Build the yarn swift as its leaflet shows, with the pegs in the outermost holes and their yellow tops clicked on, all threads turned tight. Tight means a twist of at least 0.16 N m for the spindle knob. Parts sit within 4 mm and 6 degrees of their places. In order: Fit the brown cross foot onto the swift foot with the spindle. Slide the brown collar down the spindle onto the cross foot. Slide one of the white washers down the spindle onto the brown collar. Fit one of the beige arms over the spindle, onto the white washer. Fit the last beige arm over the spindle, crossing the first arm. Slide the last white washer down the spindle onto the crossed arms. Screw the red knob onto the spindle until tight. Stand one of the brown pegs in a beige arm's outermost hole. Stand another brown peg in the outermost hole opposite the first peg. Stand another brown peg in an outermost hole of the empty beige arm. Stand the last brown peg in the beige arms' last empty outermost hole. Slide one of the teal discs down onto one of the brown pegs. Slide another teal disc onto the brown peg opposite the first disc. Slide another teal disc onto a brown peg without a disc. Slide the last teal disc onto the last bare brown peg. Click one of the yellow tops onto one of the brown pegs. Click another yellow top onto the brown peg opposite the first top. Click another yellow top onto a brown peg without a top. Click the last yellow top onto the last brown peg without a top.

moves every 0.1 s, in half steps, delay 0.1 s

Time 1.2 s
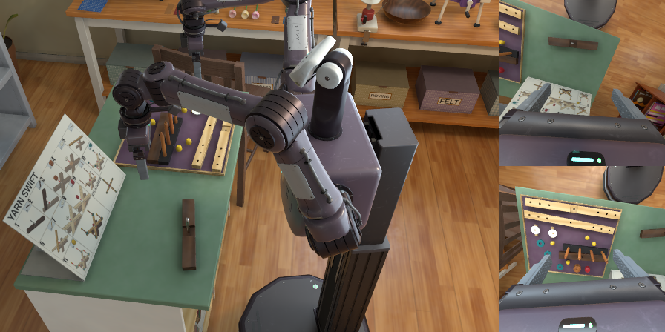C547 R455738584500600500511500401110e529660566 L433720460500600500511500401110e510650417

R504458499e496460501 L504460499e494462503
R503458497e494460500 L504460499e494462503
R503456497e494460500 L503458497e496462504
R503458497e493460501 L503458497e496462504
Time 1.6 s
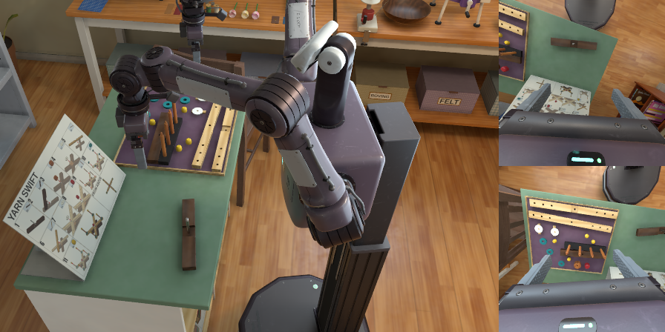C547 R455729584500600500511500401110e530651566 L433711460500600500511500401110e510641417

R503458497e493460501 L503458497e494462503
R503458497e494460500 L503458497e494462503
R504458499e494460500 L504458499e496462504
R504458499e494460500 L504458499e496462504
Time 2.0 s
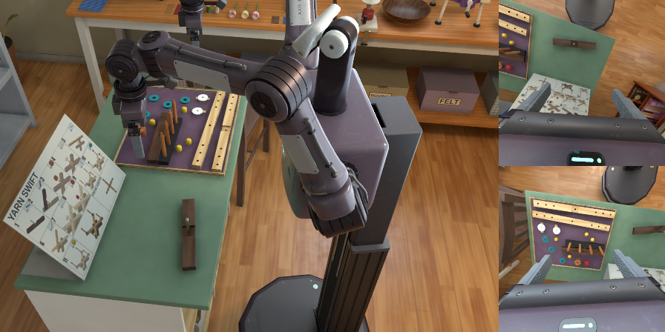C547 R455721584500600500511500401110e530644566 L433703460500600500511500401110e510634417

R503456497e493460499 L503458497e496462504
R503456497e493460499 L503456497e496464504
R501458499e494460500 L503458497e494464503
R501460499e493460501 L503460497e493464504
